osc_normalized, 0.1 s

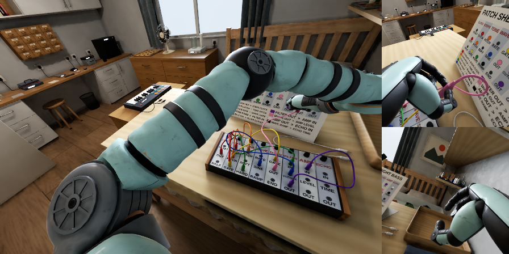R 545 -240 1097, 44 52 -73, 84 5 55, 13, tips 14 22 91, 14 57 91, 5 37 62. L 678 169 1002, 57 18 -80, 29 -96 -1, 1, tips 15 -29 90, 16 -46 92, 6 -38 53. Base. Head 50 34. Camera 146 66 1329, 43 64 -64, 75 -64 -14

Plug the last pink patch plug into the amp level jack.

[0.000, 0.000, 0.000, 0.000, 0.000, 0.000, 0.68, 0.000, 0.000, 0.000, 0.000, 0.000, 0.000, 0.000, 0.000, 0.000, -0.037, -0.100, -0.001, 0.037, -0.097, 0.099, 1.00, 0.000, 0.000, 0.000, 0.000, 0.000, 0.000, 0.000, 0.000, 0.000, 0.000, 0.000, 0.000, 0.000, 0.000]
